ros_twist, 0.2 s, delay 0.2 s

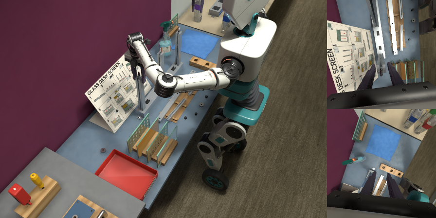R 440 -291 1118, 0 0 -100, -97 -25 0, 39. L 492 315 1016, 0 0 -100, -100 1 0, 44. Base. Camera -170 1227 2108, 31 -56 -77, -87 -48 -1

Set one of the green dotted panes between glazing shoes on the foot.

right_twist: {linear: {x: 0.000, y: 0.000, z: 0.000}, angular: {x: 0.00, y: 0.00, z: 0.00}}
right_gripper: {position: 0.039}
left_twist: {linear: {x: -0.006, y: 0.012, z: 0.196}, angular: {x: 0.00, y: 0.00, z: 0.00}}
left_gripper: {position: 0.044}
cmd_vel: {linear: {x: 0.000, y: 0.000}, angular: {z: 0.00}}
